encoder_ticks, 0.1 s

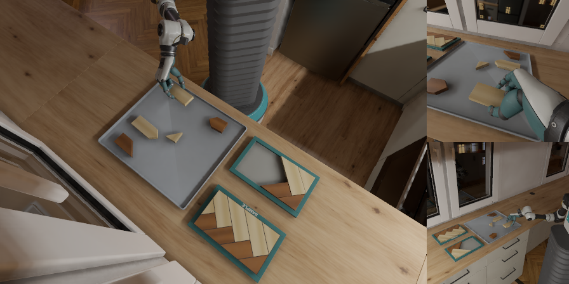R joints -11 34 116 7 -61 81, 451 -377 61, 41 31 -86, 62 -78 2, 30, tips 15 14 124, 15 74 126, 6 44 67, -9 40 59, -21 39 53. Torso joints 442. Base. Camera 1044 -329 851, -40 6 -91, 18 98 -1
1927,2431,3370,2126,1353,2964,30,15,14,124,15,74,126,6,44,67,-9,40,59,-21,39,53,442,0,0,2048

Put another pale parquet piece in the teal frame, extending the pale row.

1929,2439,3378,2132,1345,2968,15,16,24,123,16,65,124,6,44,65,-10,41,57,-21,40,52,442,0,0,2048
